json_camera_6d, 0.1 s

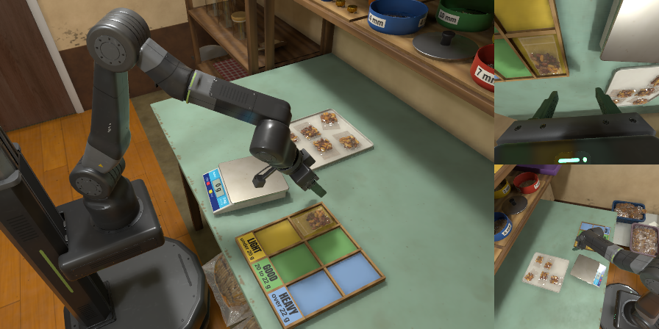R 171 47 954, 54 42 73, -43 -60 67, 72. Base. Camera 781, -5 -73 -68
{"arm": {"position": [0.171, 0.047, 0.954], "rotation": [-0.718, 0.681, 0.145, -0.433, -0.600, 0.673], "gripper": 0.072}, "base": [0.000, 0.000, 0.000]}

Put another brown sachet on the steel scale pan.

{"arm": {"position": [0.163, 0.012, 0.989], "rotation": [-0.717, 0.681, 0.145, -0.434, -0.600, 0.671], "gripper": 0.072}, "base": [0.000, 0.000, 0.000]}
